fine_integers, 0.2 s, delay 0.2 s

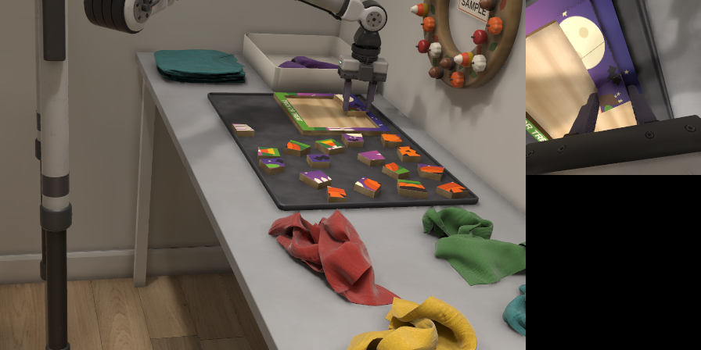R 851 204 35, 0 -1 -100, 98 -19 0, 45. Base. Camera 53 -1532 663, 29 87 -41, 96 -27 11
85124,20383,3453,24191,19924,-180,4468,0,0,0

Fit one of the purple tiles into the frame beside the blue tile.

85144,20398,3452,24279,19818,-179,5568,7,1,0
